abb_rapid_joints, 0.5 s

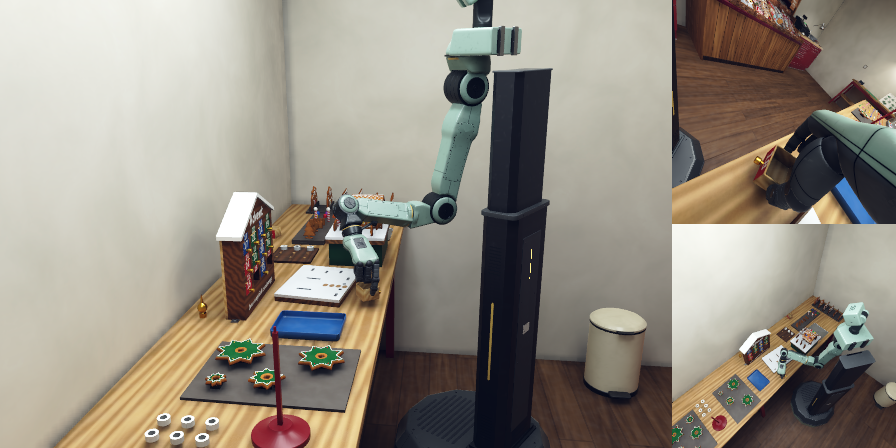R joints -62 7 96 37 -102 -83, 166 411 911, 0 -2 -100, -89 45 -1, 34, tips 19 20 149, 19 92 150, 8 54 75, -13 51 68. Torso joints 788. Base. Camera -929 1739 1611, 65 -71 -28, -74 -67 -2
MoveAbsJ [-61.6,7.2,95.6,37.3,-102.1,-83.3], vmax, fine, tool0;
g_MoveTo 33.5;
Set_thumb [19.5,20.4,148.8];
Set_index [19.4,91.9,150.1];
Set_middle [8.1,54.2,75.4];
Set_ring [-13.5,51.4,67.6];
Set_torso [787.6];
Set_base [0.0,0.0,0.0];

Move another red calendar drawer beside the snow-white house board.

MoveAbsJ [-61.6,6.9,92.2,36.8,-99.0,-85.6], vmax, fine, tool0;
g_MoveTo 18.0;
Set_thumb [20.5,36.2,146.8];
Set_index [21.2,76.2,147.9];
Set_middle [8.1,53.4,76.0];
Set_ring [-13.4,50.5,68.1];
